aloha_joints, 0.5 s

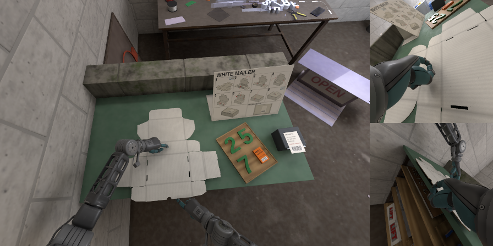R joints -34 26 -43 103 -43 -11 39, 161 -15 855, 19 19 -96, 68 68 27, 0, tips 33 78 94, 29 108 122, 6 40 64, -10 38 59. L joints 6 20 -26 81 49 -56 -54, 450 137 872, -2 3 -100, -44 90 4, 0, tips 33 -78 94, 29 -111 120, 6 -40 64, -10 -38 59. Torso joints 596. Base. Head -5 66. Camera 219 -5 1737, 41 -4 -91, -9 -100 0
[0.112, 0.349, -0.459, 1.421, 0.863, -0.970, -0.934, 0.00, 0.033, -0.078, 0.094, 0.029, -0.111, 0.120, 0.006, -0.040, 0.064, -0.010, -0.038, 0.059, -0.601, 0.454, -0.756, 1.795, -0.757, -0.187, 0.685, 0.00, 0.033, 0.078, 0.094, 0.029, 0.108, 0.122, 0.006, 0.040, 0.064, -0.010, 0.038, 0.059, 0.596, 0.000, 0.000, 0.000, -0.088, 1.151]

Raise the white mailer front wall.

[0.122, 0.341, -0.479, 1.398, 0.805, -0.979, -0.901, 0.00, 0.033, -0.078, 0.094, 0.026, -0.097, 0.125, 0.006, -0.040, 0.063, -0.010, -0.038, 0.059, -0.503, 0.642, -0.879, 2.113, -0.528, -0.464, 0.607, 0.00, 0.033, 0.078, 0.094, 0.028, 0.112, 0.120, 0.006, 0.040, 0.063, -0.010, 0.037, 0.059, 0.596, 0.000, 0.000, 0.000, -0.089, 1.151]
